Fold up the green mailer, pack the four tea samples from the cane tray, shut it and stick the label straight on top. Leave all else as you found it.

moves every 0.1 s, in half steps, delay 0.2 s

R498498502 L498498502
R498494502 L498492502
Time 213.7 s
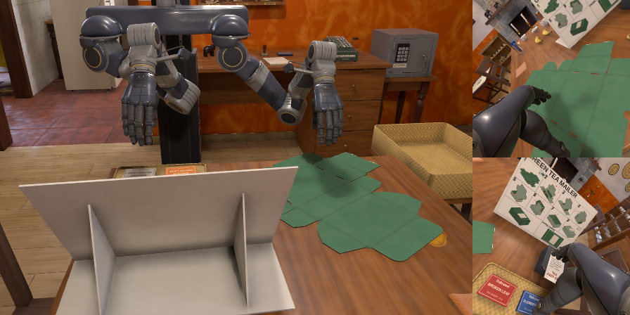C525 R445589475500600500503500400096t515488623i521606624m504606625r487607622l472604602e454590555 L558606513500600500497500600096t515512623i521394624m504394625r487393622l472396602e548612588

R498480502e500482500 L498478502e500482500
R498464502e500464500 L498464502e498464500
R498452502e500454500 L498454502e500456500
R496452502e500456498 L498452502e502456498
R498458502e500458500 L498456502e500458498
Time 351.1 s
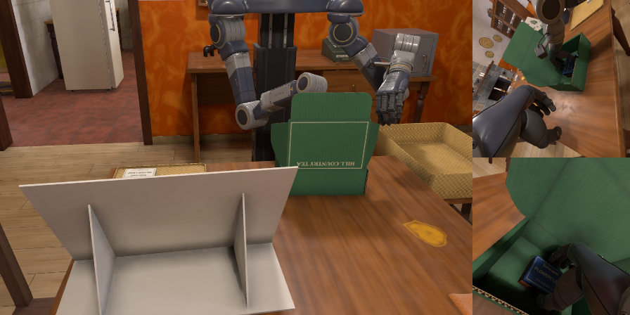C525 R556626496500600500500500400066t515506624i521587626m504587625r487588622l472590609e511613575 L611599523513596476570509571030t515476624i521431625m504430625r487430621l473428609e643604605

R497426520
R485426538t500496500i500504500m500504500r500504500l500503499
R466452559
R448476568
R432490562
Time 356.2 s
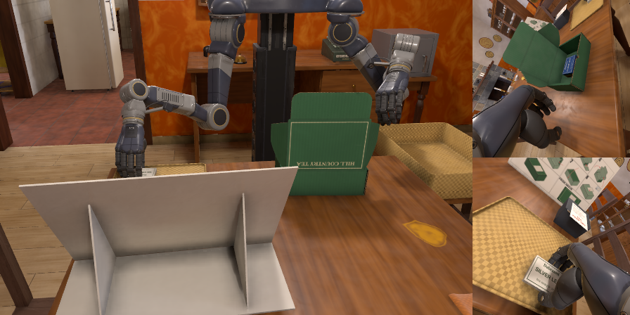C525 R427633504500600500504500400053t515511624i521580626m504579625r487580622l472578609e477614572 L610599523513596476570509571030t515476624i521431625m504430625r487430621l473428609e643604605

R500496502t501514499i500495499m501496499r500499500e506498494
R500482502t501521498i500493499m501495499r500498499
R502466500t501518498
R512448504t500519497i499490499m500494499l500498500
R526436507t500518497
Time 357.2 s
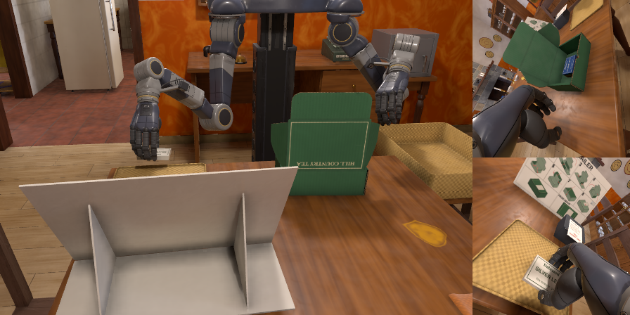C525 R441616507500600500503500400050t516513624i521579626m504579625r487578621l472574609e480613570 L610599523513596476570509571030t515476624i521431625m504430625r487430621l473428609e643604605

R597472517
R599478515500502498500
R598484511
R600490509t499518498m500494499
R600496505
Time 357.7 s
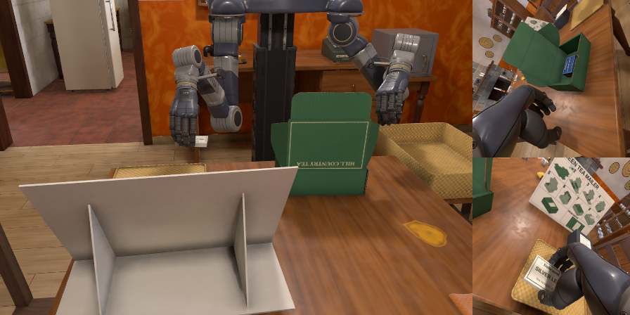C525 R468609512499600499500499400050t516513624i521579626m504579625r487578621l472574609e489617577 L610599523513596476570509571030t515476624i521431625m504430625r487430621l473428609e643604605

R602498503
R602498503
R602500505
R602500505
R602500503502500498500
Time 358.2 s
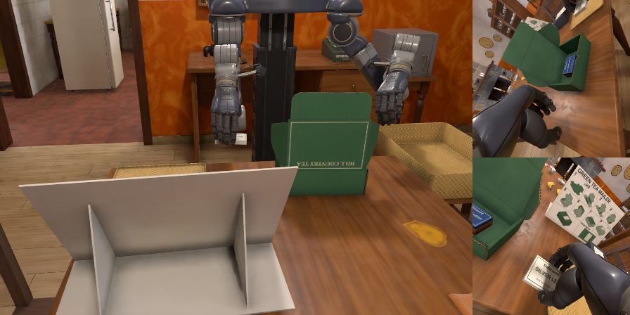C525 R497608513499600499500499400050t515513625i521578626m504578625r487578621l472574609e495619583 L611599523513596476570509571030t515476624i521431625m504430625r487430621l473428609e643604605

R600500503
R600498503
R602498503
R600498501
R598500497
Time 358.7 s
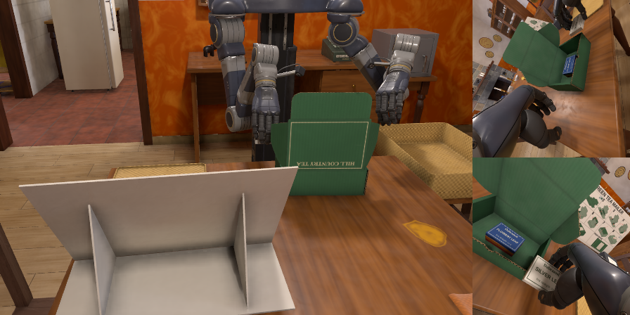C525 R526608513500600500500500400050t515513625i521578626m504578625r487578621l472574609e501618581 L611599523513596476570509571030t515476624i521431625m504430625r487430621l473428609e643604605

R587502479
R577504459t499518497i501490499r501498500
R560512442
R546522436
R524538449
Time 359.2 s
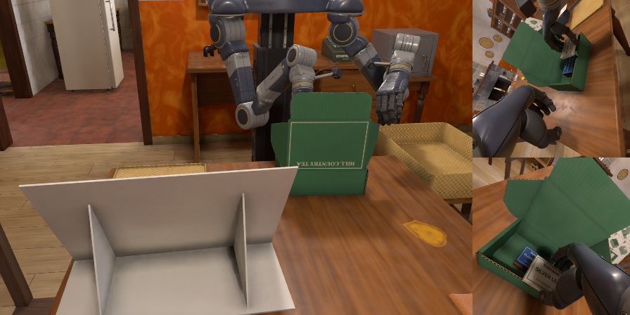C525 R551609507500600500500500400050t515513625i521578626m504578625r488579622l472574609e511613574 L611599523513596476570509571030t515476624i521431625m504430625r487430621l473428609e643604605

R507550468
R497548484
R496538494
R498524498
R498512500
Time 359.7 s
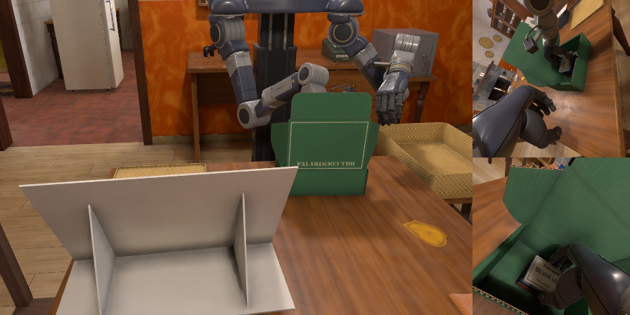C525 R556620497500600500500500400050t514513624i522578626m504579625r488579622l472574609e513611572 L611599523513596476570509571030t515476624i521431625m504430625r487430621l473428609e643604605

R498504502
hold
hold
hold
Rt501518498
R496498502
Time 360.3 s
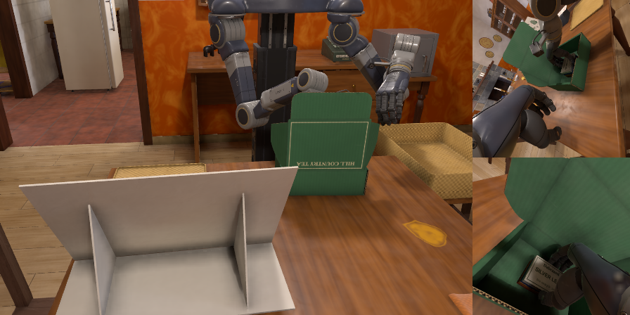C525 R556623496500600500500500400050t514513624i522578626m504579625r488579622l472574609e512612574 L611599523513596476570509571030t515476624i521431625m504430625r487430621l473428609e643604605

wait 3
Rt501509499i500495499m500497499r500499500
Rt499500500i500499500m500499500r500500501
Rt500499500i500502500m500502500r500502500l500502500
Rt500498500i500503500m500503500r500503500l500503500
Rt500497500i500504500m500504500r500504499l500505500
Rt500493500i500508500m500507500r500507500l500512500
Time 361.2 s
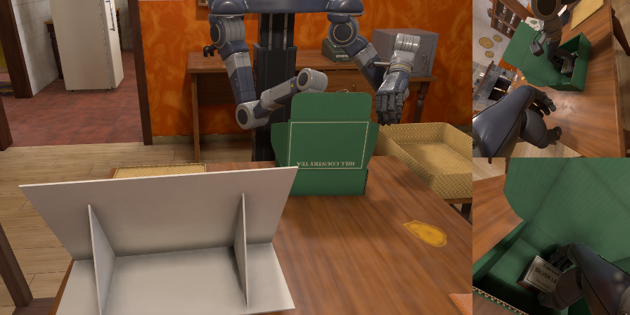C525 R556623496500600500500500400054t514510624i522579626m504579625r488580622l472574609e512612574 L611599523513596476570509571030t515476624i521431625m504430625r487430621l473428609e643604605

Rt500496500r500506500l501510500
Ri499504500
hold
Rt501501500l500501500
hold
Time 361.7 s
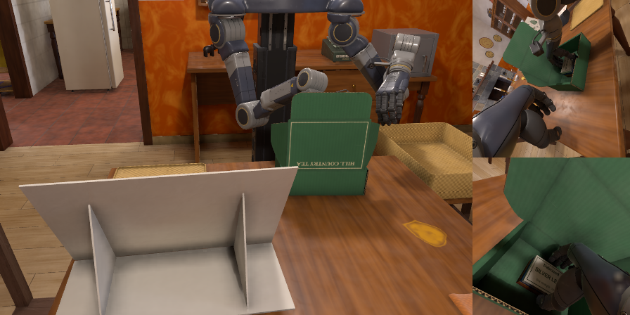C525 R556623496500600500500500400067t514505624i521588626m504587625r488588622l473587609e512612574 L611599523513596476570509571030t515476624i521431625m504430625r487430621l473428609e643604605

Rl500501500
R498488502l500502500
R498470504
R498450510 L496500500498502500500
R497432522 L492502498496504498500
R493434526498500500500 L482504491492510496500
R491454520496500500500 L467510479486520492500
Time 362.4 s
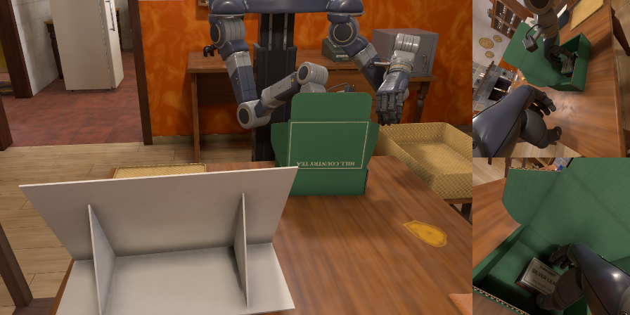C525 R556617497500600500500500400066t515506624i521588626m504587625r488588622l473589609e513611572 L610600523512596475571509570030t515476624i521431625m504430625r487430621l473428609e643604605

R486472512 L461514471482528489500
R486478510498500500500 L459516469480530489500
R486478510496500500500 L457516471478528491500
R486476512496500500500 L457516471478528491500
R486476512496500500500 L459516471480530489500
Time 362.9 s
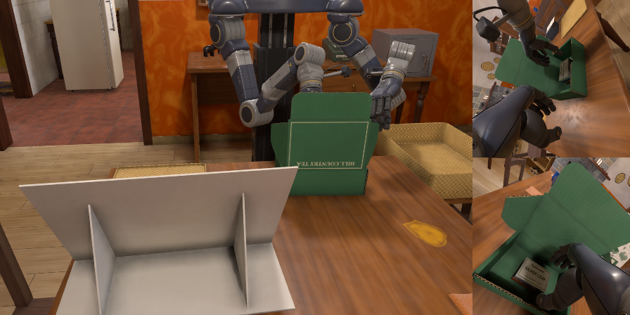C525 R553605502500600498500498400066t515506624i521588626m504587625r488588622l473589609e515609570 L603603516513591460584511553030t515476624i521431625m504430625r487430621l473428609e640606604

R488476510496500500500 L459516471480530489500
R488478512 L459516471478528491500
R488478512496500500500 L459518471478528491500
R486472510 L463520471480528491500
R486464506496500500500 L467524471484526491500
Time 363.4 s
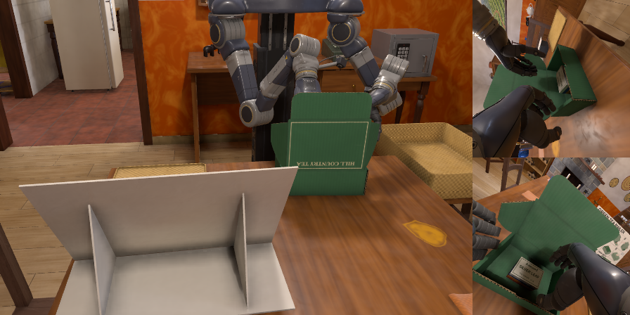C525 R550599505500600494500494400066t515506624i521588626m504587625r488588622l473589609e515609569 L591607507508579440596510526030t515476624i521431625m504430625r487430621l473428609e636608602

R490448498492500500500e517480481 L475536471486518494500e498498490
R492430490490500500500 L483552473490512496500
R493418482490500500500 L491560478
R491416476490500500500 L495558482
R493424476492500500500 L498550486
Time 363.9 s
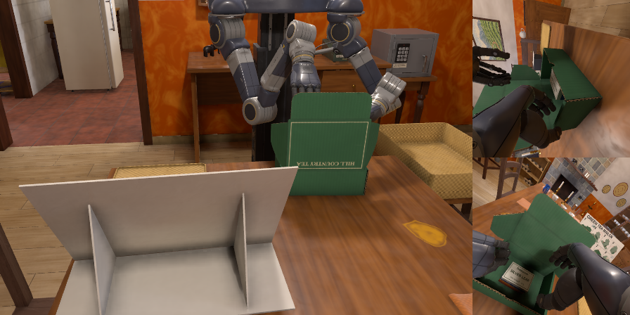C525 R548586504500599488500488401066t515506624i521588626m504587625r488588622l473589609e518604565 L583617498499570428600506505030t515476624i521431625m504430625r487430621l473428609e635609599

R497438476494500500500 L498540490
R497448476494500500500 L498532494
R497454478494500498500 L500526496
R497462482 L500520498
R500474486498500500500 L500522496
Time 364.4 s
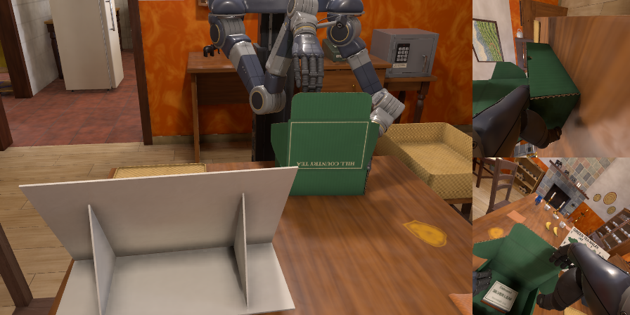C525 R547567497500598481500481402066t515506624i521588626m504587625r488588622l473589609e523592554 L583630494499569428600506504030t515476624i521431625m504430625r487430621l473428609e631611600

R500488490 L500522496
hold
L502520496
hold
R500498500
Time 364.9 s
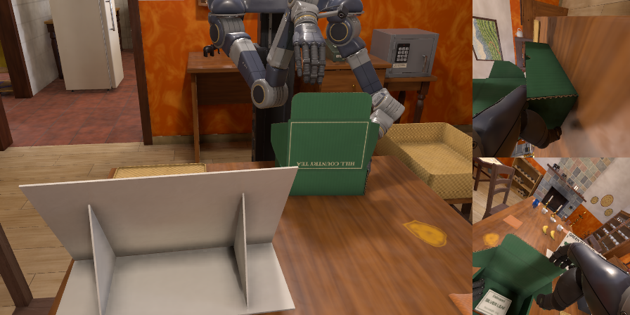C525 R547561494500598479500479402066t515506624i521588626m504587625r488588622l473589609e524587551 L583631494499571430600506505030t515476624i521431625m504430625r487430621l473428609e631611599

R500498492
R499500476
R499502454498500500500
R500506430
R500522430496500500500
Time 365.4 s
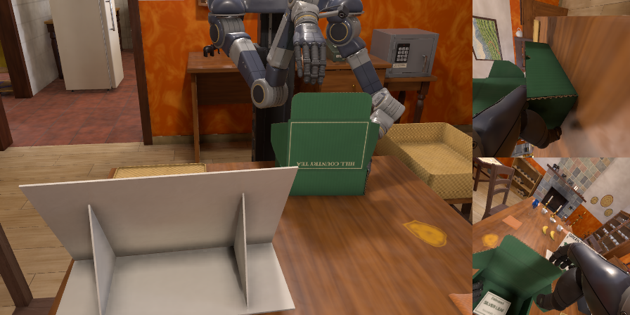C525 R547561491500598479500479402066t515506624i521588626m504587625r488588622l473589609e524586550 L583631494499572430600506505030t515476624i521431625m504430625r487430621l473428609e631611599

R498546452494500500500
R499564476490500498500
R500574492486500498500
R500568496484500501500
R500552494482500501500
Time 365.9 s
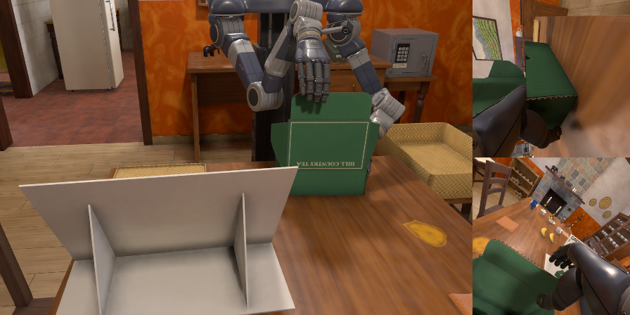C525 R547570477500597474500474403066t515506624i521588626m504587625r488588622l473589609e520591551 L583631494499572430600506505030t515476624i521431625m504430625r487430621l473428609e631611599

R500538492478500499500
R498526492476500499500
R498516496472500501500
R500508502468502501500l499502499
R500508514468502499500
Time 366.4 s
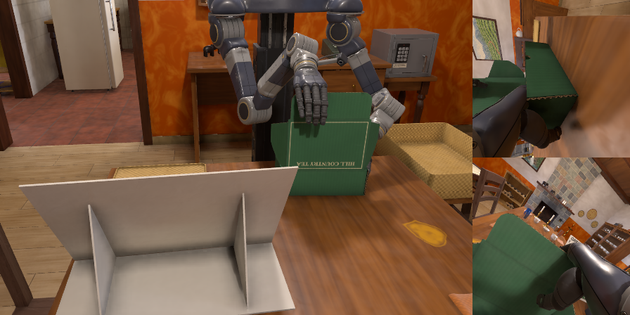C525 R547583475500590456500456410066t515506624i521588626m504587625r488588622l473589609e512605563 L583631494499572430600506505030t515476624i521431625m504430625r487430621l473428609e631611599

R501512524470500499500
R501520532474500501500t500491500i500509500m500509500r500509500l500507497
R499530534478500501500t500485500i500515500m500517500r500517500l498519491
R499540532478502501500t500484499i500513499m500517500r500514500l498519490
R499552526474502499500t500490498r500508499l500515491
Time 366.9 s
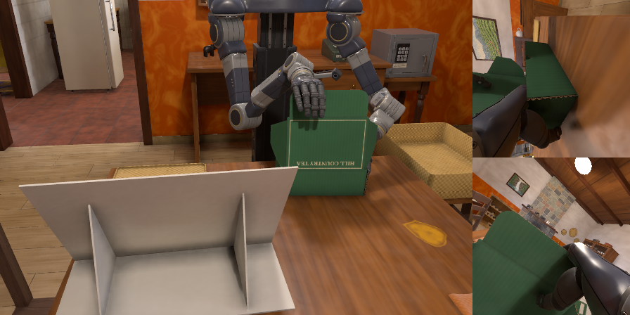C525 R547583479500573432500432427070t515504625i521590626m504589626r488590622l473589609e505615576 L583631494499572430600506505030t515476624i521431625m504430625r487430621l473428609e631611599

R499560516470502499500i500504499r500504499l501509494
R498558506468502499500r500503500
R498548502464500499500l499504497
R498544496464500499500l499502498
R500538492470500499500l499499501
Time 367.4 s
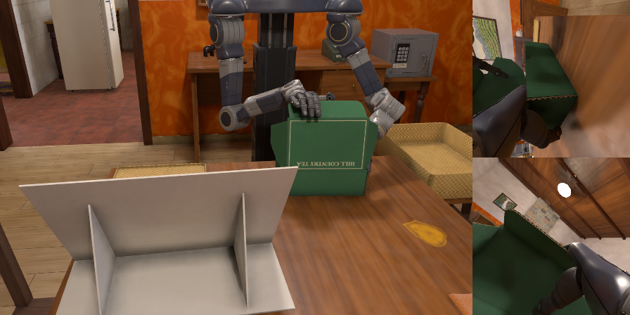C525 R547592486499553415500415447096t515488623i521605624m504606626r488607621l473610599e496621593 L583631494499572430600506505030t515476624i521431625m504430625r487430621l473428609e631611598

R500532490478500499500
R500526492486500498500i500495502l499499501
Ri500492503l499499500
Ri500489504
Ri500488505l500498501
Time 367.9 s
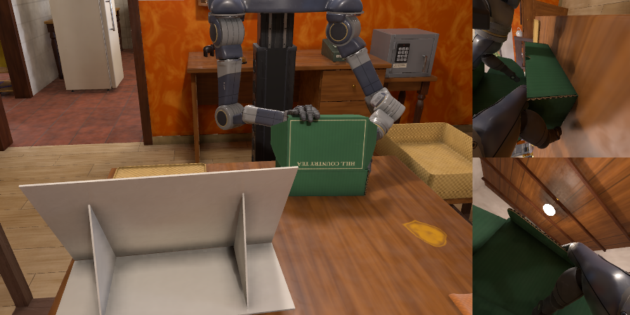C525 R547598486500529404500404471096t515488623i521613621m504606626r488607622l472609599e492622597 L583631494499572430600506505030t515476624i521431625m504430625r487430621l473428609e631610598

Ri500487505l500498501
Ri500486505
Ri500485505
R498514496i500484505
R498506500i500484505
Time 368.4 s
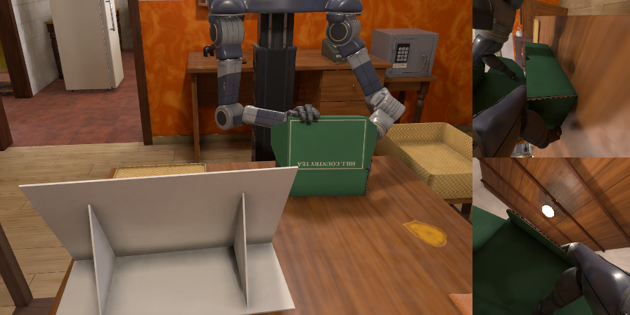C525 R547597486500529404500404471096t515488623i521611622m504606626r488607622l472604602e492622597 L583631494499572430600506505030t515476624i521431625m504430625r487430621l473428609e631610598

R498492510
R499472522504500500500i499487504
R499458534506500500500t500513501i499496501m500492499r500491500l499499500 L500518500t500508500i500492500m500492500r500492500l500492500
R499450544508502500500t500517502i500504499m500488500r500488500 L500514500
R500450552512502500500t500515501i500508498m500488500r500489500 L500508502492502500500
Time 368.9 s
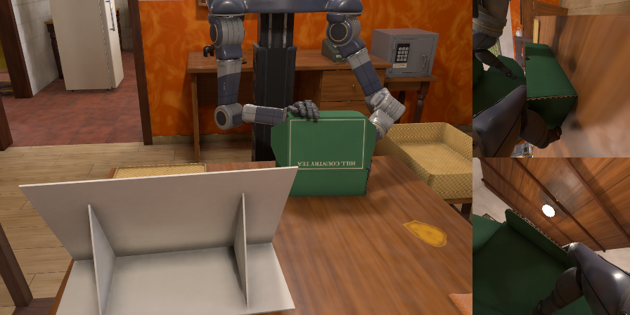C525 R547594489500530405500405470096t515488623i521597627m504606626r488607622l472602603e492622599 L583631493499572430600506505030t515476624i521431625m504430625r487430621l473428609e631611598

R498452558520500499500t500512500m500487500r500489500 L500502504
R498458562528500499500t500511500m500488500r500489500 L500492508492502502500
R498464564532500501500t500501500i500501500m500501500r500501500l500498501 L500482512
R496472558536498501500t500508500i500495501m500502500r500505500 L500472514494500504500
R490480550536496501500t501521497i500485502m500496499r500501500l500498501 L499466516
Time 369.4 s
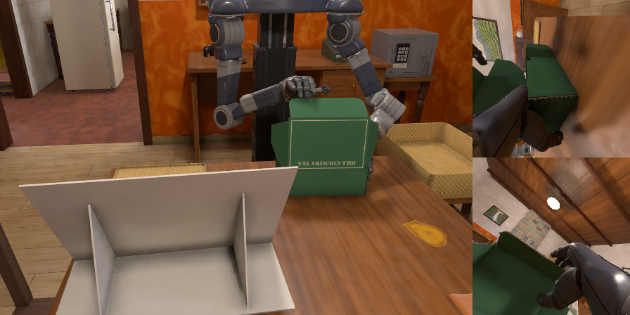C525 R547582503500546411499411454070t515510625i521602625m504588625r488589622l472598605e491623601 L583630494498571430600507504046t515484624i521423625m504422625r487422621l473420609e631611599

R485488538536496503500t502530494i500481502m500490499l500498501 L499462518498500502500
R479496527536494503500t500498500i500499499m500494500r500494500l500493502 L499460520e512492504
R475504519536492503500t499487502i500498498m500495501r500489500l500489502 L501458522
R472506515534492503500i500499498m500496501r500489500 L501456524502500502500
R468508511530488501500i500492499m500496500r500495500l500494500 L507456522504498504500
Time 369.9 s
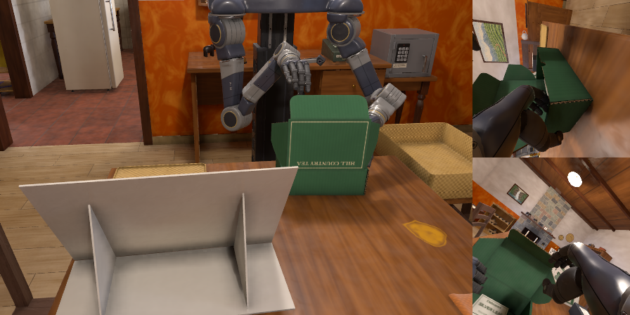C525 R544578516502573432503432427037t516532622i521587627m504582625r488589622l473593608e499621592 L583621498496569428600509504046t515484624i521423625m504422625r487422621l473420609e632611602

R462510505526486501500t500501500i500499500m500499500r500498500l500496500 L515460522506496508500
R456510499520482503500t501513498i500496500m500497499r500499500l500496500 L523462523512492512500
R450510496514478504500t500499500i500496500m500499500 L533466523517490515500
R444512492510476502500 L539470523519488519500
R442514488506474502500t499494501i500499500 L543470521523488523500
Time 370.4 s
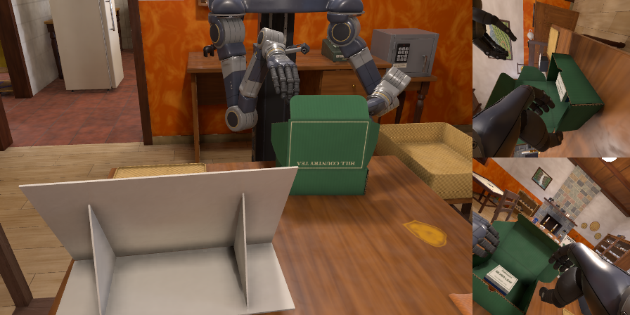C525 R535581519507589454515454413045t515521624i521584626m504578625r488579622l473581609e502619585 L586609504495573432599515508046t515484624i521423625m504422625r487422621l473420609e635609603

R442512486504472500500t500497500i500497500 L547472518523488525500
R444512486504472500500 L547474516523488525500
R447512484504472496500t500496500i500501500m500503500r500502500l500503500 L540474513523490525500t500503500i500497500m500497500r501497500l500497500e522486501
R455510481500474490500i500502500 L534476505521492525500e520484495
R463508479498476486500 L528480495517496527500e514486490
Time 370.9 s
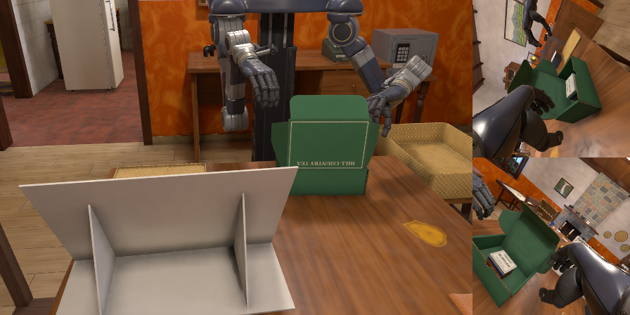C525 R521585516515591463535460416046t515517624i521579625m504577625r488578622l473580609e496619584 L597603510485582445592531522046t515484624i521423625m504422625r487422621l473420609e639607605

R471504479495476480500 L518482485515500532500r500499500
R475502477493478476500 L515482479513502534500
R477502475491480474500 L511482476513504534500
R479504475491478472500 L511482474513504532500
R481502475491478472500 L509484474513504532500
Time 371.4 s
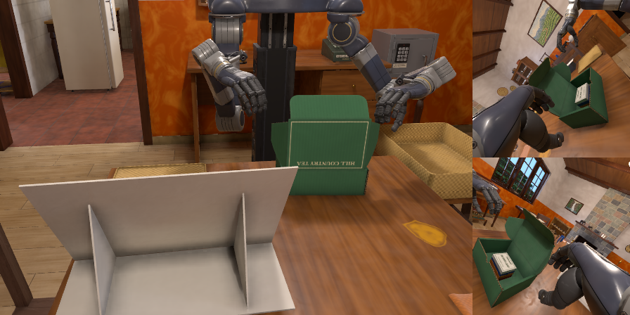C525 R510587509538586467549451428051t515514624i521580625m504580625r488580622l473583609e492619582 L605596508461583460578553533052t514487624i521420625m504420625r488419621l473418609e642603601

R481502473491480472500 L509486474511504534500
R481502473491480472500 L509486474511504534500
R481504475491478472500 L509486476511504534500
R481504473491478472500 L509484476513504534500
R485502468493480474500 L505484470513502530500
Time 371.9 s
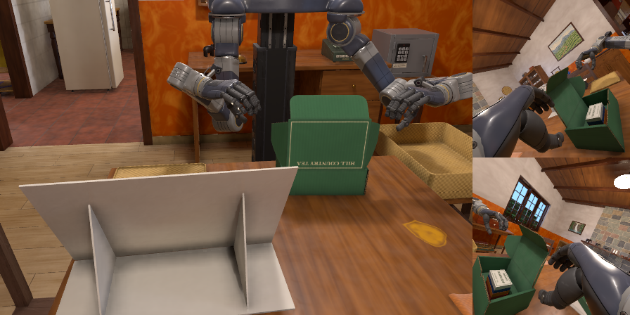C525 R506587501565570471547433443051t515514624i521580625m504580625r488580622l473583609e490618578 L607592501434570472560571538052t514487624i521420625m504420625r488419621l473418609e642600592

R493498460493484478500 L499484460509502526500e497480460
R506492448496490486500 L488484448507502520500e496470450
R522486433498494492500 L476482433504500510500
R526486435 L472482435
R518490453 L476486453500500500500
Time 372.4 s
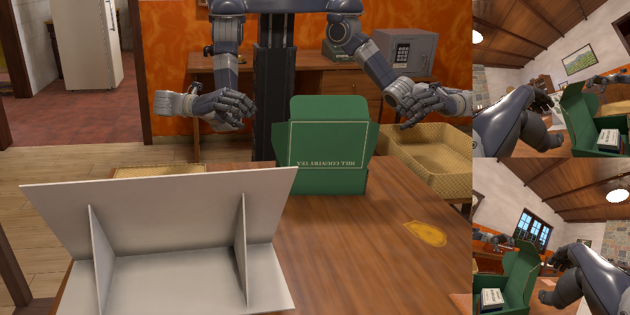C525 R505586490583552480539420455051t515514624i521580625m504580625r488580622l473583609e488613568 L607587491417552481540580544052t514487624i521420625m504420625r488419621l473418609e641595581

R511492476 L485492476
L494496494
L500498502
R500498502
hold
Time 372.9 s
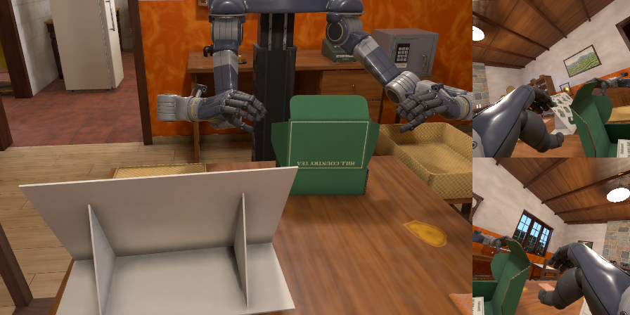C525 R509584479584551481539419456051t515514624i521580625m504580625r488580622l473583609e488607560 L602584479416551481539581544052t514487624i521420625m504420625r488419621l473418609e638589571

hold
R506500502 L492498502
R514500504 L482498505498500500500
R528500505498500500500 L470500507
R542498507 L458498505498500500500
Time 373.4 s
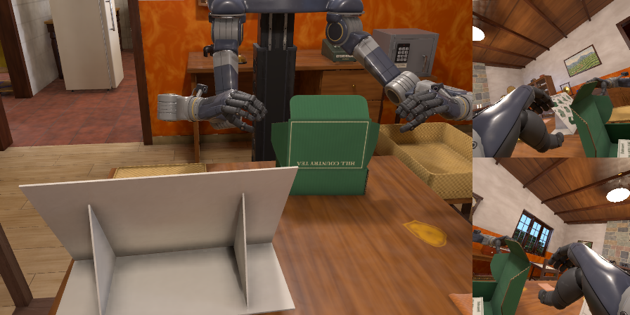C525 R510584479584551480539419456051t515514624i521580625m504580625r488580622l473583609e489608560 L601584479416551481539581544052t514487624i521420625m504420625r488419621l473418609e638589571

R548500508 L452498506498502500500
R548500508498500500500 L452500508
R540498509 L458500507e494512506
R530498507 L468498507498500500500
R524498507 L476496507
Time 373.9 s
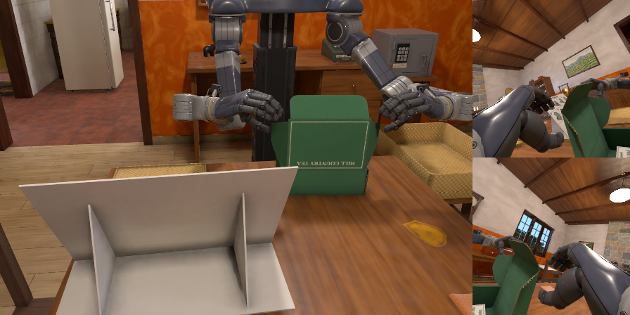C525 R521584480584551480539419457051t515514624i521580625m504580625r488580622l473583609e493610564 L590584480416551481540581543052t514487624i521420625m504420625r488419621l473418609e634594573

R522498507 L476498509
R522498507 L476498509
R520498507 L478498509t501500501
R516498507 L482498507t502499501
R512500506 L486500506
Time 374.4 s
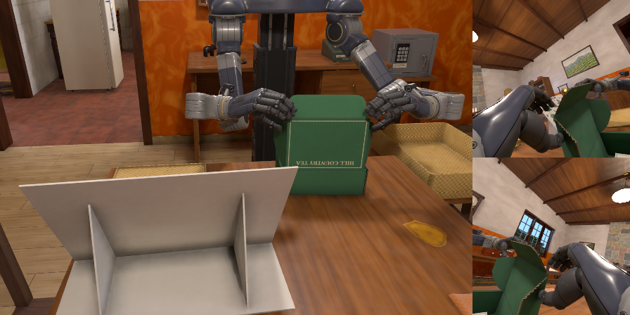C525 R528584482584551480539418457052t514513624i521580625m504580625r488580622l473583609e496612566 L583584482416551480540582542053t514488624i521420625m504420625r488419621l473418609e633596574

Rt502502500 Lt502498500
L496500502t502498500
Rt503502500 Lt503498500
hold
Rt503502500 Lt503498500
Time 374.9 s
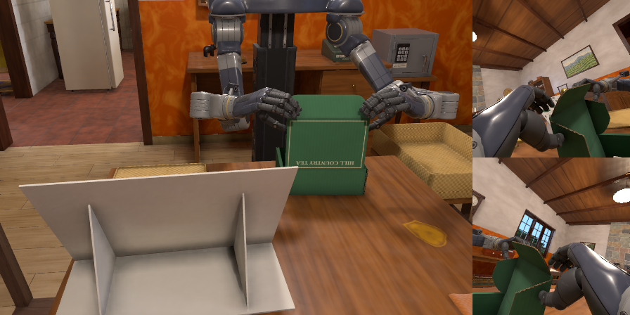C525 R531584483584551480539419457053t514512624i521580625m504580625r488580622l473583609e496612567 L581584482416551481540581542053t514488625i521420625m504420625r488419621l473418609e633597575

Rt503503500 Lt502497500
hold
R500500506498500498500 L496498506498500502500
R500502512494500498500 L496500510494500502500t502497499
R501504518490500498500 L497504518490502500500
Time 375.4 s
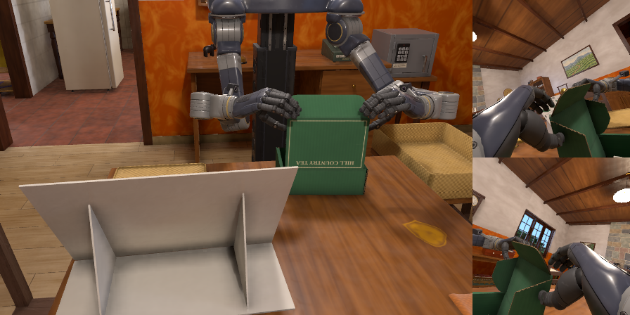C525 R531584483584551480539419457052t515512624i521580625m504580625r488580622l473583609e496612567 L581584482416551481540581542053t515487625i521420625m504420625r488419621l473418609e633597575

R501506524486500498500 L497508524486504500500
R501510528482498499500 L495510526482504503500
R501512530482498499500 L495510528482504503500
R501514532480496499500 L495512532480504501500t502500501
R501516534476496499500t502500501 L497514534476504501500
